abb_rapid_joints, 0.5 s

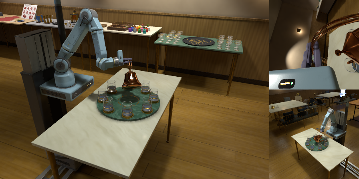R joints -27 30 -29 137 113 103 54, 553 141 291, 79 62 0, 26 -33 -91, 6. Torso joints 485. Base. Camera 1141 -1176 827, -34 81 -47, 92 39 0
MoveAbsJ [-27.5,29.7,-28.9,137.4,112.7,102.5,53.7], vmax, fine, tool0;
g_MoveTo 6.2;
Set_torso [485.3];
Set_base [0.0,0.0,0.0];

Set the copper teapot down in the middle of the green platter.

MoveAbsJ [-19.2,32.0,-29.3,133.2,98.2,108.4,65.0], vmax, fine, tool0;
g_MoveTo 0.0;
Set_base [0.0,-0.1,0.0];
